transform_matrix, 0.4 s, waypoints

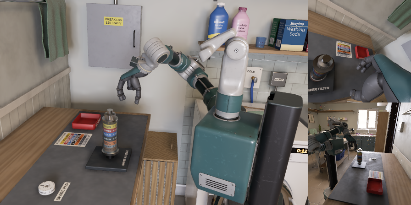R 435 -74 235, -1 0 -100, 99 -12 -1, 53, tips 15 13 124, 24 81 126, 6 81 125, -10 40 66, -21 39 60. Base. Camera -74 754 580, 41 -84 -34, -89 -45 5
matrix: 0.125 0.992 -0.008 0.435 0.992 -0.125 0.000 -0.074 -0.001 -0.008 -1.000 0.235; gripper: 0.053; thumb: 0.015 0.013 0.124; index: 0.024 0.081 0.126; middle: 0.006 0.081 0.125; ring: -0.010 0.040 0.066; little: -0.021 0.039 0.060
base: 0.000 0.000 0.000

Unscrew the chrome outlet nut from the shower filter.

matrix: 0.427 0.904 -0.001 0.458 0.904 -0.427 0.007 0.021 0.006 -0.004 -1.000 0.246
